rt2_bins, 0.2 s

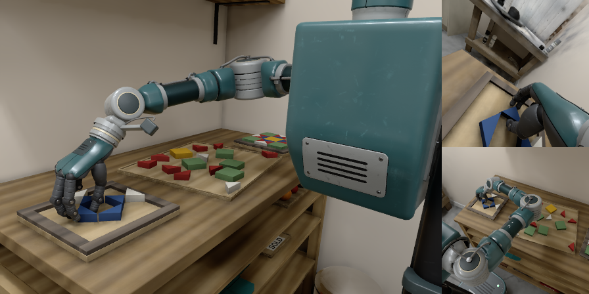R 470 224 35, 0 4 -100, -9 100 4, 27, tips 15 25 124, 24 67 126, 6 68 125, -10 41 61, -22 40 56. Base. Camera -108 494 330, 64 -73 -26, -74 -67 5

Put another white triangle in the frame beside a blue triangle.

0 128 128 128 128 128 128 182 128 128 128 127 128 128 128 128 128 128 127 129 128 127 129 128 128 128
